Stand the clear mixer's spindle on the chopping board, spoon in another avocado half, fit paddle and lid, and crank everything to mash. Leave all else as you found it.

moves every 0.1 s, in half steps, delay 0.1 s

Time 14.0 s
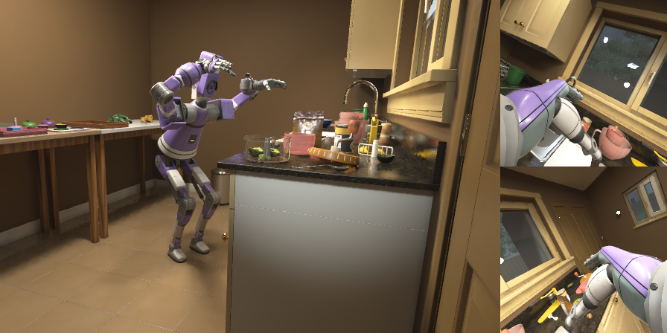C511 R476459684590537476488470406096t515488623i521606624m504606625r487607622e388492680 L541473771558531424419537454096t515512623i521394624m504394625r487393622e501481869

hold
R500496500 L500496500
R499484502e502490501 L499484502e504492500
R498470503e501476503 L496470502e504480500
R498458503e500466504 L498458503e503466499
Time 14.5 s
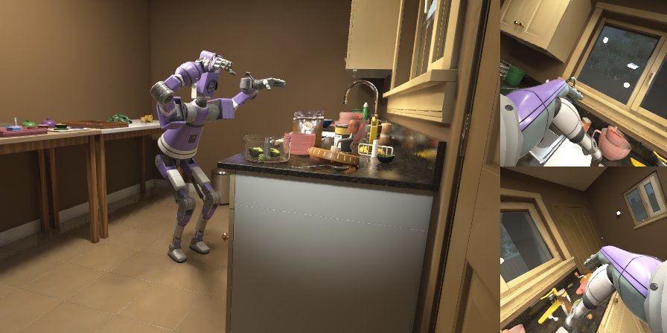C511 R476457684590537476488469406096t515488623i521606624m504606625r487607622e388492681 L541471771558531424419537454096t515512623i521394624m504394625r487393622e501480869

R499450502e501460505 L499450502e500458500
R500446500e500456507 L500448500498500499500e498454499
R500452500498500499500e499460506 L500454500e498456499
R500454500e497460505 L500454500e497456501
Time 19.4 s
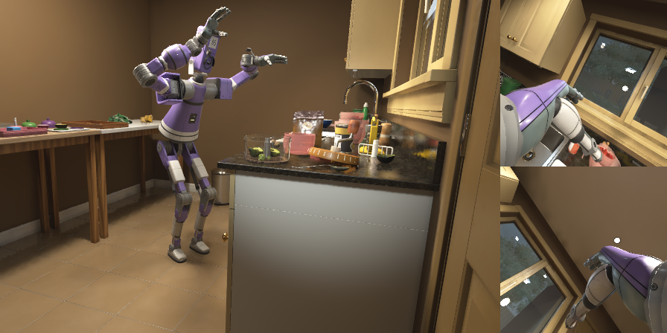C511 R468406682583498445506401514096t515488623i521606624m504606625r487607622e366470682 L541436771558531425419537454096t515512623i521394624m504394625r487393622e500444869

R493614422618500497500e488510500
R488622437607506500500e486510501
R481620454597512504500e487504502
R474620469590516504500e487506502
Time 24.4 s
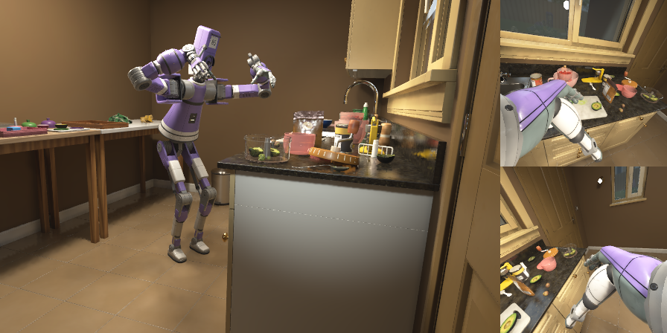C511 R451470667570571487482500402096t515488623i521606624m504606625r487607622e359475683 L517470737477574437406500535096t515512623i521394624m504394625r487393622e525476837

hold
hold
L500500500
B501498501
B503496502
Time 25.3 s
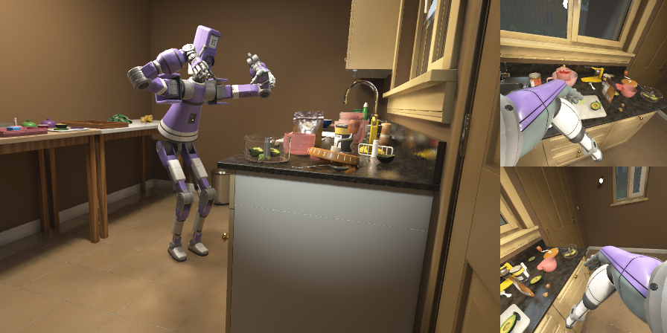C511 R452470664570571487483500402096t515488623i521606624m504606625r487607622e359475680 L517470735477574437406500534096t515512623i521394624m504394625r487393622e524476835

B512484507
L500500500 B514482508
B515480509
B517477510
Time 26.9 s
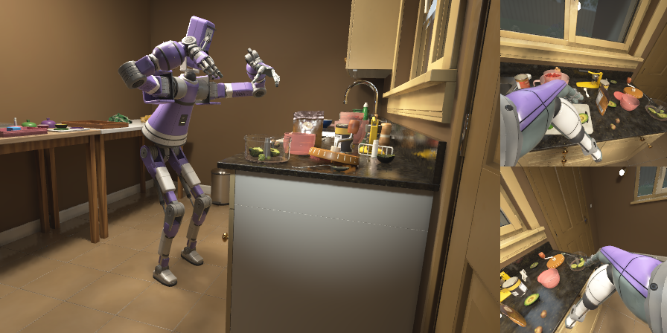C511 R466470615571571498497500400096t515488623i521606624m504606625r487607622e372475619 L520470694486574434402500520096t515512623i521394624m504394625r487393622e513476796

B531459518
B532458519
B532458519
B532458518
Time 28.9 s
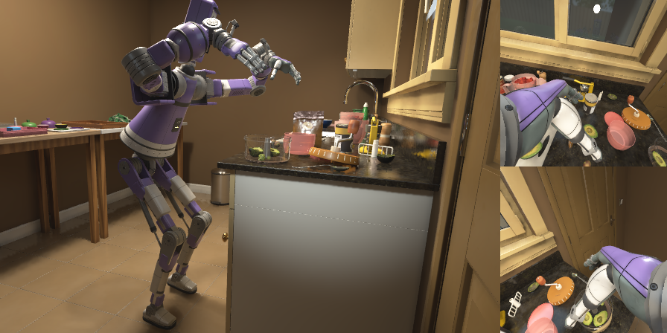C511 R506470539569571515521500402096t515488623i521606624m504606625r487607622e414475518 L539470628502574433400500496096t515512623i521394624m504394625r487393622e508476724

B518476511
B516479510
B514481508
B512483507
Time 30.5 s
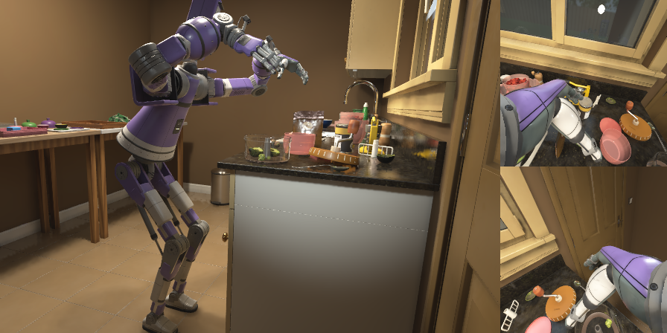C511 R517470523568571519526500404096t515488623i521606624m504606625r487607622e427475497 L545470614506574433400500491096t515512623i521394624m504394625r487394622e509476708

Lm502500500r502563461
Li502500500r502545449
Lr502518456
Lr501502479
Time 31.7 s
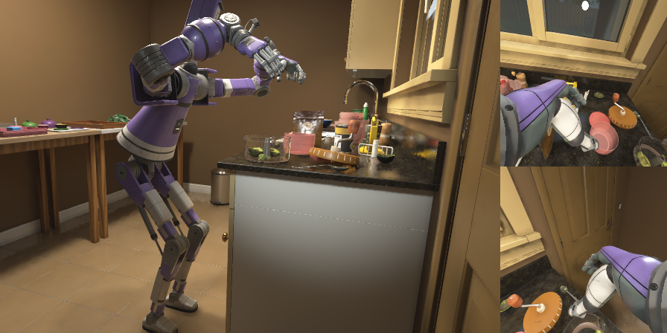C511 R519475510561579506515496401071t515504625i521589625m504590625r488590622e429475498 L540474602496575434400501507069t515496624i524414626m506410625r490460566e513477701

R514534420485526526500t500512500i500488500m500488500r500488500 L467526402502536497500t500488500i500504500m500511500
R514534420485526526500t500511500i500488500m500488500r500488500 L469526403504536498500t500496500i500504500m500505500
R513534422485524526500t500510500i500488500m500488500r500488500e532492509 L469530403503536499500t500497500m500504500
R514534420485524526500t500509500i500488500m500488500r500488500 L470536401503538499500t500500499i500501500m500501500
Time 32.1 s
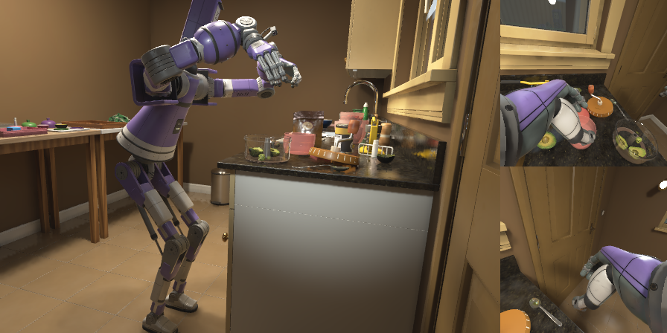C511 R521483493544589488499487401041t515518625i521574626m504575625r488575622e435475499 L533479581480577440406502533049t515485624i524422626m506422625r490460566e519479688

R515534419484526523500t500510500i500494500m500495500r500495500 L474542406501536498500t500490499i499505499m500506499r500500498
R516534421484524523500t500509500i500495500m500495500r500495500 L477548408501536498500t500498500i500501500m500501500r500501500e510522427
R515534423486524524500t500504500m500497500 L481556410502536497500t500493499i500505499m500504499r500500499
R514534425486522524500m500499500 L483562414502536497500t500503500i500498500m500498500r500500501
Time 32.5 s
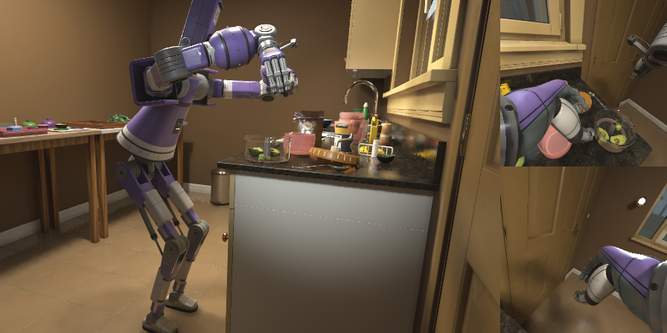C511 R523490476524593473486476404022t515529625i521564626m504566625r488566622e443474502 L527489562466579449418502557040t515480624i523425625m506425625r490460565e522483672

R512528440487518518500t500508498i500495499m500497499 L484566416503536499500
R509518457490512513500t500501500i500500499m500499500 L485568415503536499500t500504501
R506510478494506506500i500501500 L485566415502536497500
R501504494 L486564418502534497500
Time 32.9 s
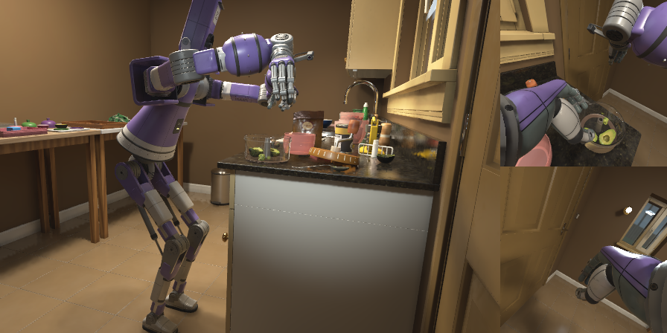C511 R525495464508593465478467408015t515532624i521561625m504563625r488564622e452475507 L523502544455580461436501577044t515483624i523424625m506424625r490460566e522489655

R500500500 L486564420502534497500
L487558427501530498500
L491544444501522498500
L493530464501514498500e482492452
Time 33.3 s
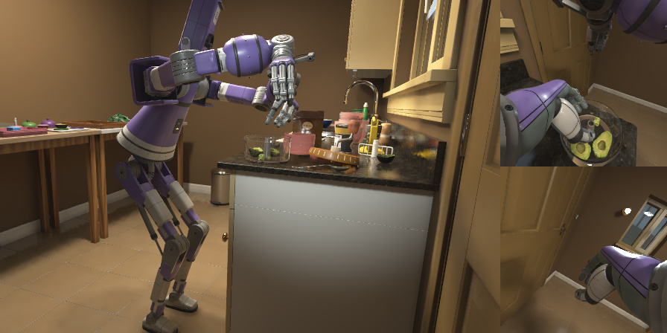C511 R525495464508593464478466408018t515530625i521564625m504564625r488564622e452475507 L520515529448581474456500590044t515483624i523424625m506424625r490460566e516495635

L497514482501508498500
hold
hold
hold
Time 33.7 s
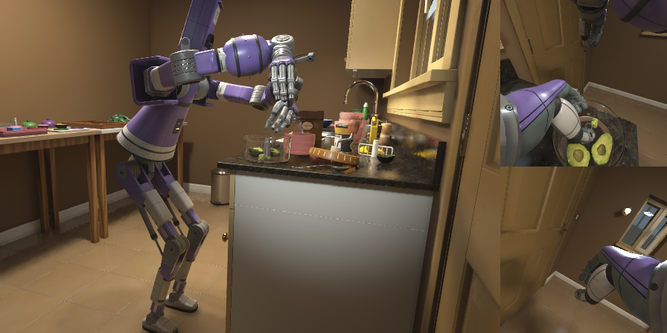C511 R525495464508593464478466408018t515530625i521564625m504564625r488564622e452475507 L519518526447582478461500592044t515483624i523424625m506424625r490460566e513493629

hold
hold
L495516497e501502505
L489532496e503504506
L487544495500498500500e500514507
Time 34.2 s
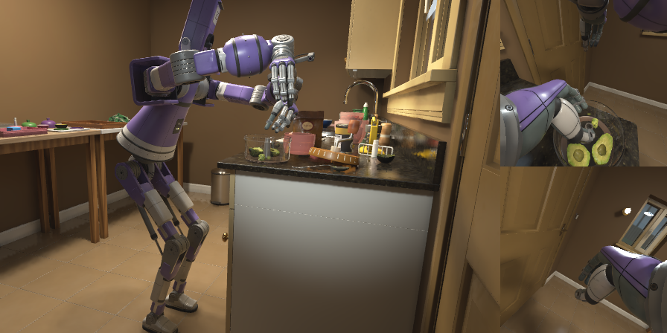C511 R525495464508593464478466408018t515530625i521564625m504564625r488564622e452475507 L519519525447582477460500592044t515483624i523424625m506424625r490460566e514494629

L489546496t500496500i500502500m500502500e498522503
L494544499t500494500i500504500m500504500e496524502
L498536499e497520501
L500520500t500496500i500504500m500504500e498512499
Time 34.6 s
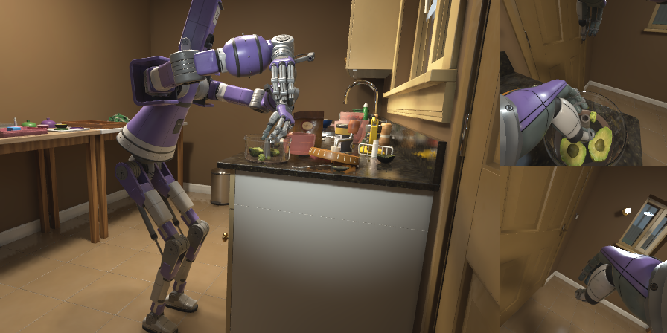C511 R525495464508593464478466408018t515530625i521564625m504564625r488564622e452475507 L517528525448582477459500591040t515480624i523425625m506425625r490460566e513497630

Lt500501500i500501501m500501501e500504500
Lt500492499i500503500m500503500r500500499
Lt500499500i500501500m500501500r500500501
Lt500496499i500503499m500502499r500500499
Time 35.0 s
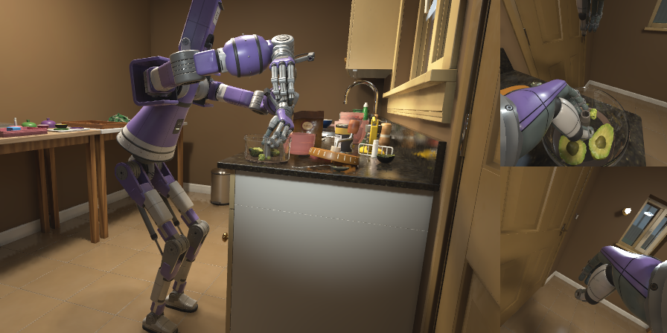C511 R525495464508593464478466408018t515530625i521563625m504564625r488564622e452475507 L517531525448582477459500591033t515477624i523428626m506429625r490460566e513499630

Lt499500500i500502500m500502500r500500501
Lt500497500i500504500m500504500
hold
Lt500497500i500504500m500504500
Lt500497500i500504500m500504500
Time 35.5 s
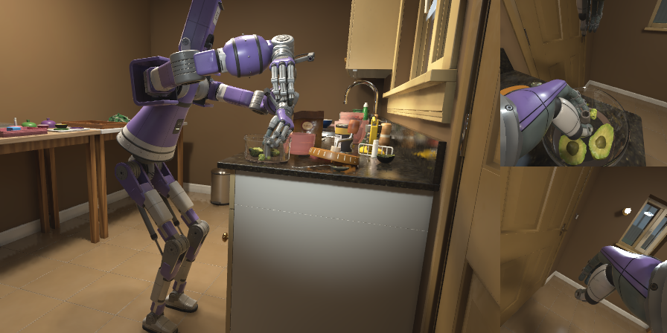C511 R525495464508593464478466408018t515530625i521563625m504564625r488564622e452475507 L517531525448582477459500591023t515472624i523434625m506434625r490460566e513499630

Lt500497500i500504500m500504500
Lt500497500i500504500m500504500
Lt500502500i500504500m500499500
Li500504500
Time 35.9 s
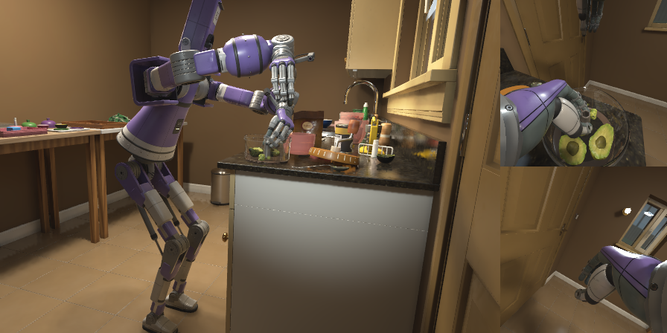C511 R525495464508593464478466408018t515530625i521563625m504564625r488564622e452475507 L517531525448582477459500591017t515470624i523438625m506437625r490460566e513499630

Li500505500
Lt500499500i501500500m501500500
Lt500494499i500501499m500503499r500500499
Lr500500497
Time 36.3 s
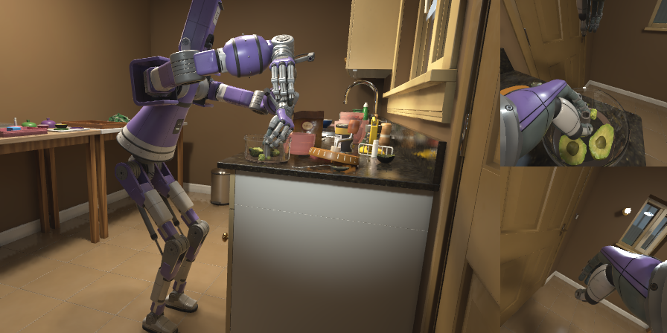C511 R525495464508593464478466408018t515530625i521563625m504564625r488564622e452475507 L517531525448582477459500591019t515472624i524441626m506435625r490460566e513499630

Li499502499
Li499503499r500500497
Lt500495499m500503499r500500497
Lt501494498r500500497
Li500503499r500500497
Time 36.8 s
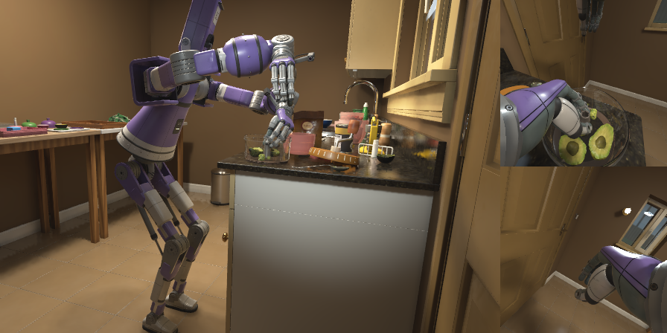C511 R525495464508593464478466408018t515530625i521564625m504564625r488564622e452475507 L517531525448582477459500591016t515470624i523441625m506437625r490460562e513499630

L500498500r500500497
L500484500t500494499i500504499
L500466500m500503499r500499498
L500452500t500493499
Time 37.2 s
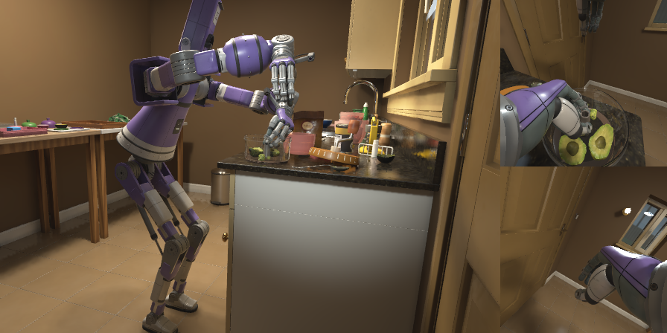C511 R525495464508593464478466408018t515530625i521563625m504564625r488564622e452475507 L517529525448582477459500591015t515469624i524441625m506437625r490460559e513498630

L500444500i499503499r500499499
L500434500m500504499r500499499
L501426503
L501420514500498500500e509456512
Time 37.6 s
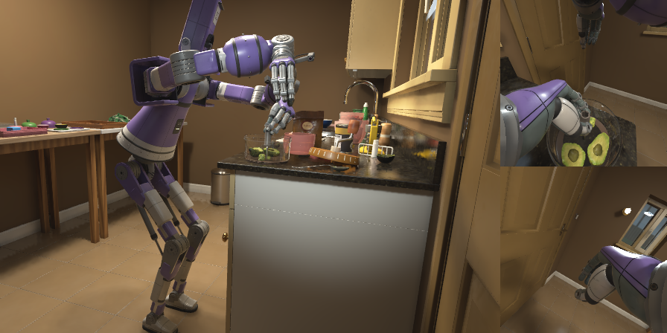C511 R525495464508593464478466408018t515530625i521563625m504564625r488564622e452475507 L517520525448582477459500591015t515469624i524441625m506437625r490459558e514492630

L500422532500494500500r500499499e518456536
L502448568500488500500e533474579
L501484598499482502500e537498614
L502504615499478502500t501491498i499504499
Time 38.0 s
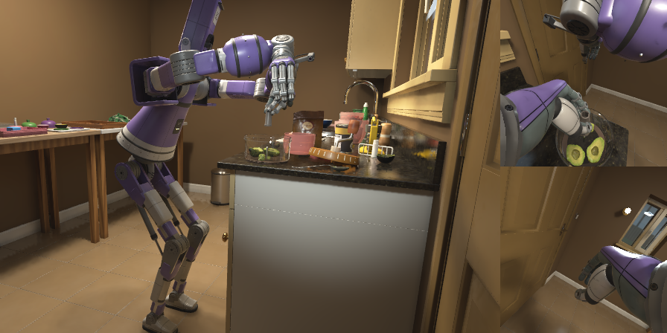C511 R525495464508593464478466408018t515530625i521563625m504564625r488564622e452475507 L517503531449582474455500589015t515469624i524441625m506437625r490457556e518484637

L502508615500478500500
L501508617502480501500t501490498i499505499m500505499
L501506614502480501500t501491497m500505498
L502506615502480501500e489500618
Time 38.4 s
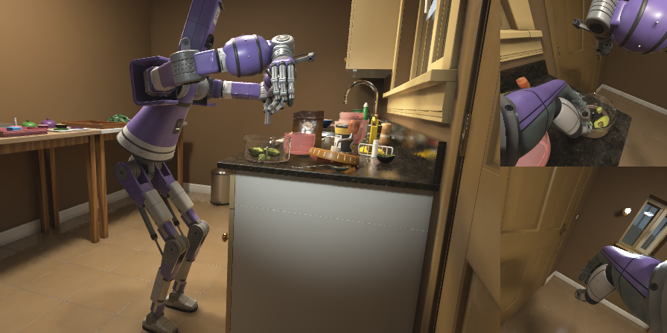C511 R525495464508593464478466408018t515530625i521563625m504564625r488564622e452475507 L517504555454582466442501581015t515469624i523441625m506437625r490457556e523486664

L505508614502480501500e480498618
L511510613501478503500e470500615
R502500501 L516510611501478503500e461502611
R509506508 L521510614502478501500
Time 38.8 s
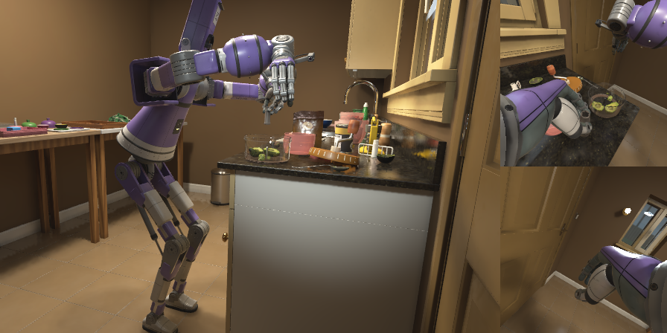C511 R525495464508593464478466408018t515530625i521563625m504564625r488564622e452475507 L519505578460582459429501571015t515469624i523441625m506438625r490457556e519486688

R521516519500502500500 L522510613502480501500
R537530536 L523510611500480500500
R551538548e548508533 L525510612500480500500
R557544557500502500500 L524510609502480501500
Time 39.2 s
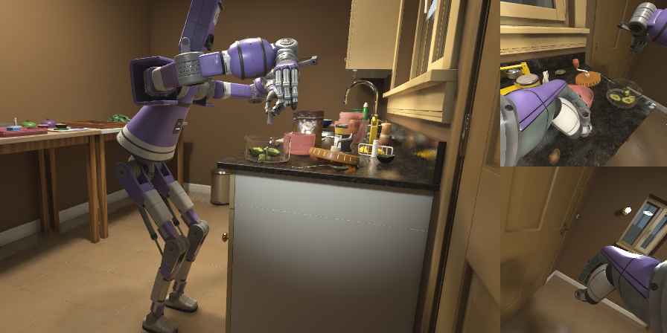C511 R529498468508593464477466409018t515530625i521564625m504564625r488564622e456476510 L524507601466582453419501559014t515469624i523441625m506438625r490457556e507487711

R562546560 L524510609502478501500
R564548561500502500500 L525510607502478501500
R566552562 L526510610500478500500
R559556558 L526510610500480500500
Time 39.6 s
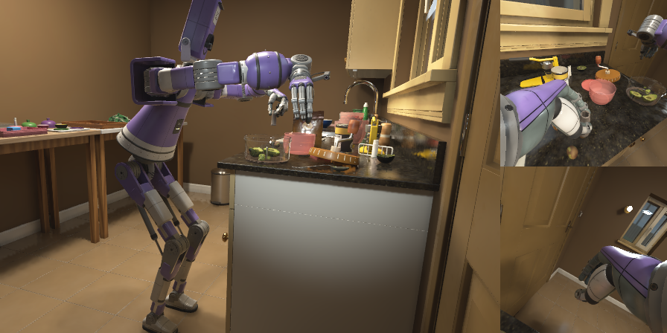C511 R540507478508593464476466409018t515530625i521563625m504564625r488564622e469480520 L528509621473582449412500547014t515469624i523441625m506438625r490457556e489485728

R551564551500502500500 L528508611500478500500
R537570536 L529508609502478501500
R523568520 L530508608502478501500e429486526
R509554508 L529508605500478500500e432492521
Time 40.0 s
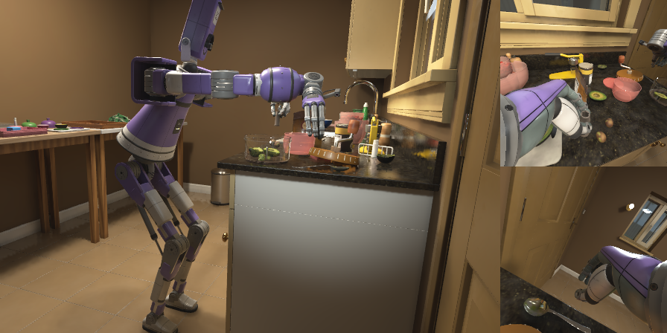C511 R552521490507593464475467409018t515530625i521563625m504563625r488564622e479486535 L535511647482582445405500531014t515469624i523441625m506438625r490457556e471480738

R503538502 L531506606500478500500
R502518501 L536510605502478501500
L546514603502478501500
L556520595500478500500
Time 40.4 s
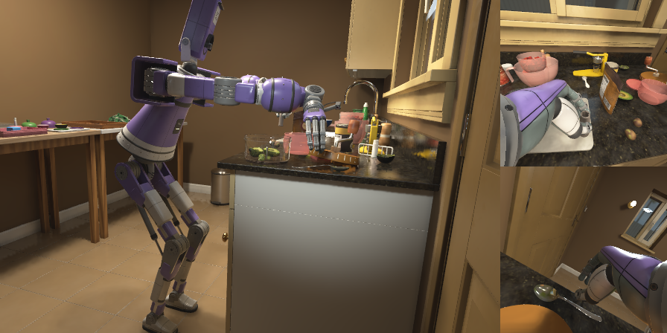C511 R553529491507593464475467409018t515530625i521563625m504563625r488564622e481490538 L542513669491582443401500516014t515469624i523441625m506438625r490457556e459478741

L563526586500478500500
L556536567501482498500
L545544550501486498500
L526544527502490501500
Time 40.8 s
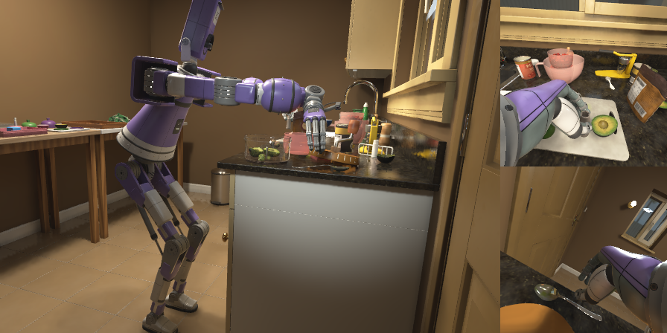C511 R554529491507593464475467409018t515530625i521563625m504563625r488564622e481490538 L553517685498582442400500502014t515469624i523441625m506438625r490457556e460478741

L510538511
L502522501
L500508500501500498500
hold
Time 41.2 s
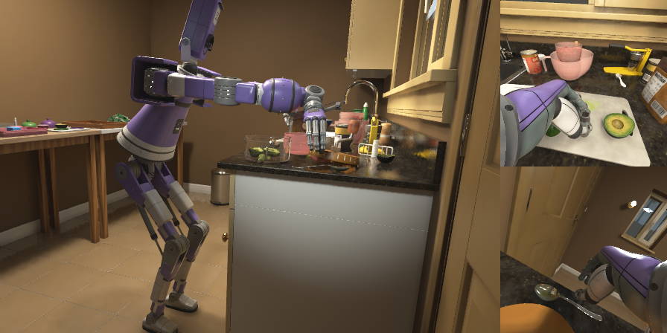C511 R554529491507593464475467409018t515530625i521563625m504563625r488564622e481490538 L558526690501582443400499497014t515469624i523441625m506438625r490457556e462479740

hold
R498520499 L500506500
R498540499 L500514500
R498548499 L500518500
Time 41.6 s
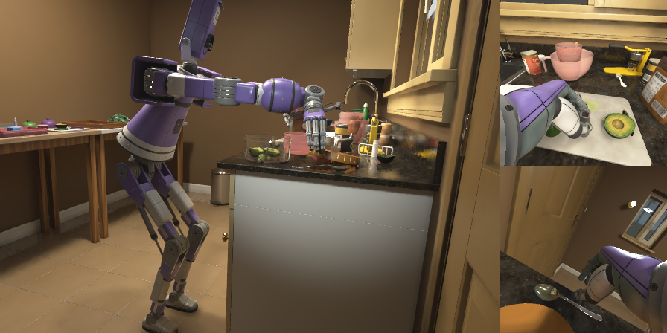C511 R553530491507593464475467409018t515530625i521563625m504563625r488564622e481490538 L558526690502582443400500497014t515469624i523441625m506438625r490457556e462479740

R500542500 L500516500
R500534500 L500514500
R500528500 L498514499
R500516500 L500510500
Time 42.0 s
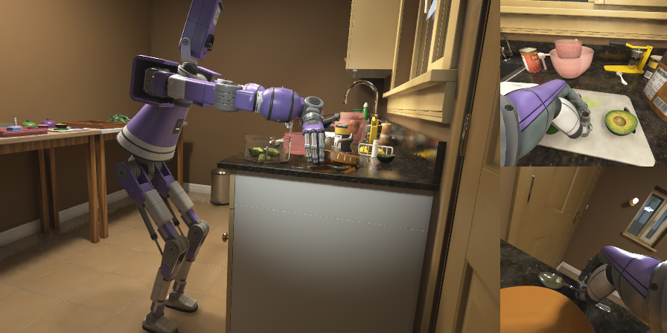C511 R553539491507593464475467409018t515530625i521563625m504563625r488564622e481495539 L558529690502582443400500497014t515469624i523441625m506438625r490457556e462479740

hold
hold
hold
Rt500504500i500495500m500495500r500495500 Lt500494499i500502499m500503499
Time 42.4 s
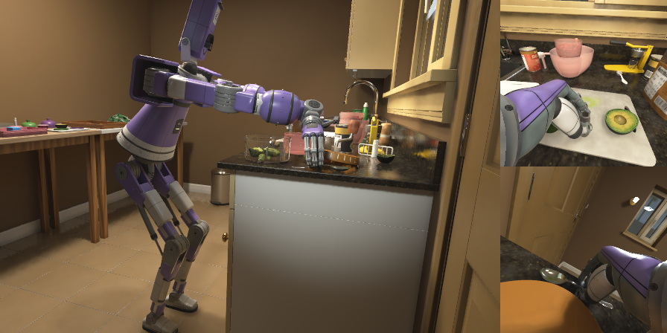C511 R553541491507593464475467409018t515531624i521563625m504563625r488564622e481496540 L558530690502582443400500497014t515469624i523442625m506438625r490457556e462479740

Rt500505500 Lt500499500i500501500m500501500
Ri500495500m500495500r500495500 Lt500501500i500499500m500499500
Rt500505500i500494500m500494500r500494500 Lt500501500i500498500m500498500
Rt500504500i500495500m500495500r500495500 Lt500502500i500497500m500497500
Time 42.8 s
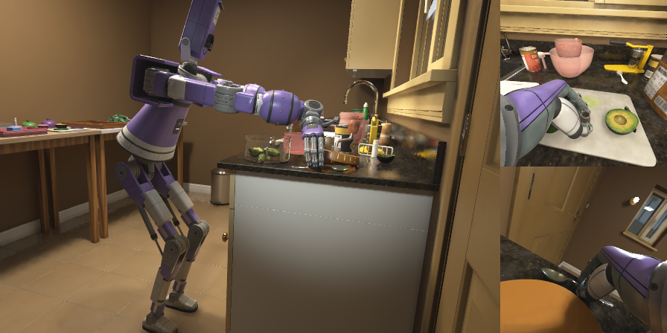C511 R553541491507593464475467409009t515535624i521559625m504559625r488559622e481496540 L558530690502582443400500497016t515471624i524441625m507437625r490457556e462479740

Rt500505500i500494500m500494500r500494500 Lt500502500i500497500m500497500
Rt500502499i500498499m500499499r500494500 Lt500507500i500489500m500493500r500501503
Rt500506497i500497498m500498498 Lt500507500i500489500m500493500r500502506
Rt501511496i499495498m500497498 Lt500505500r500503507
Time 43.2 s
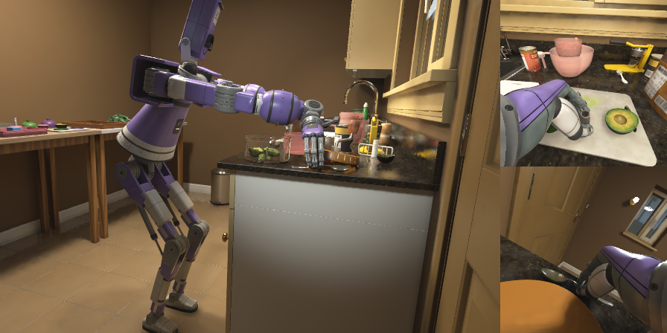C511 R553541491507593464475466409003t515537625i521555626m504555626r487552622e481496540 L558531690502582443400500497028t515475624i524434625m507432625r490458558e462479740

Rt501512496i499494498r500498499 Lr500501505
Rr500497499 Lr500500504
Ri500492497m500496499
Rt500509497 Lr500500502
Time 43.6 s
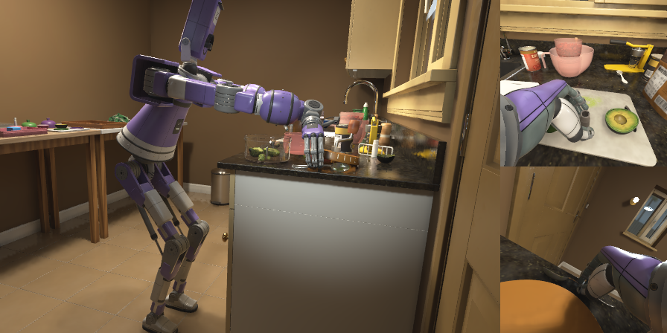C511 R553541491507593464475466409000t516540624i520555626m504554625r487551622e481496540 L558531690502582443400500497036t515479624i524428625m507428625r490460564e462479740

Rr501497499
hold
hold
R500488500 L500484500
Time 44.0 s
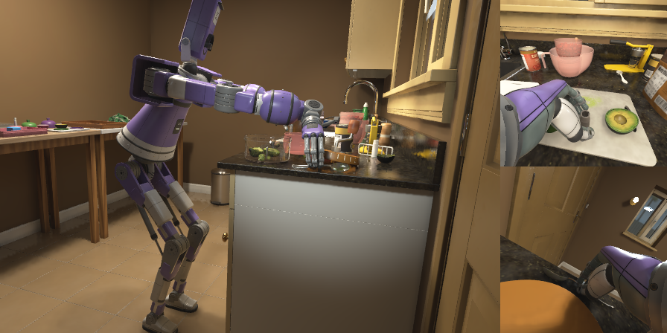C511 R553541491507593464475466409000t516539624i521554626m504554626r487550622e481496540 L558531690502582443400500497036t515479624i524428625m507428625r490460566e462479740

R500474500 L501468498
R500460500e496474486 L499452497e495504501
R498454499 L500446496
R498442499 L503444483500504500500
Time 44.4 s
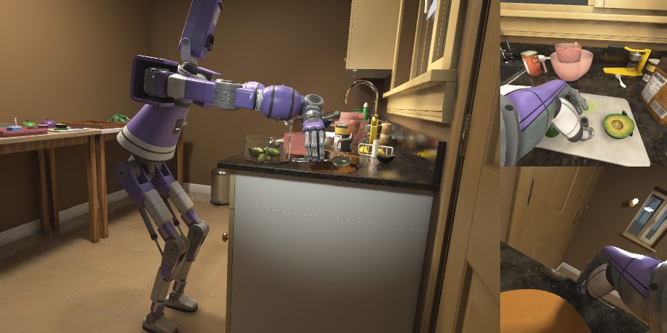C511 R553537491507593464475467409000t516540624i521554625m504552625r488549622e481493538 L558525690502582443400500497036t515479624i524428625m507428625r490460566e461479740

R500428500 L505444464500508500500
R500412500 L509444441502512501500
R496402502500498500500 L514442425503514499500
R485402514500490500500 L513442418503514499500
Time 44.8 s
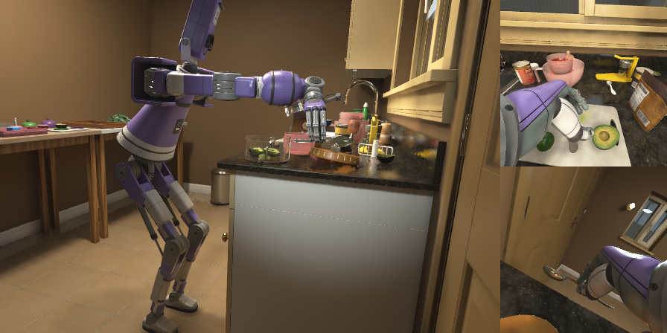C511 R553519491507593464475467409000t516540624i521554625m504552625r488549622e480486536 L559512681498583444400500503036t515479624i524428625m507428625r490460566e465480739

R470410527500482500500e451456432 L513442418503514499500
R456424537500472500500 L512442417503516499500
R446442545500466500500 L512444419503516499500
R443454550500464500500 L512448424503514499500
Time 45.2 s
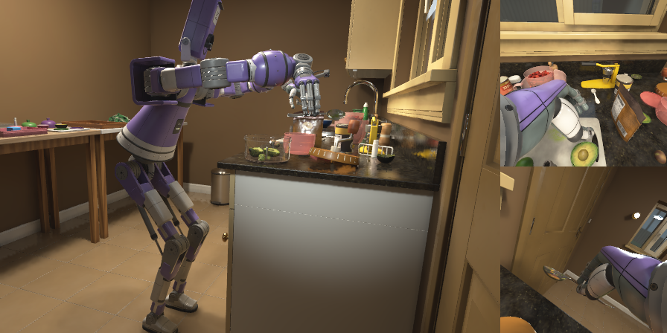C511 R547502497513593465489466407000t516540624i521554625m504552625r488549622e472477524 L561500664493584446401500514036t515479624i524428625m507428625r490460566e479481734

R444458553502464501500 L511452430503512499500
R445462551502466501500e443484455 L507464448503510499500
R447464548502466501500 L506476466
R458474536501474503500 L502488485500502500500
